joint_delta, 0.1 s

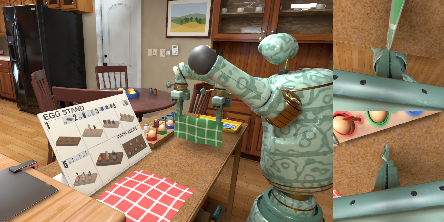R joints 110 -10 -81 55 133 -123 110, 559 87 938, 0 0 -100, -3 -100 0, 2. L joints 139 29 -105 132 139 -87 119, 358 89 939, 0 0 -100, -3 -100 0, 2. Torso joints 193. Base. Camera 111 1045 1252, 46 -84 -28, -87 -49 4

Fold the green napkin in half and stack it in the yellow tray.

R500498500498500500500498 L500502500502499500500498 B500448500
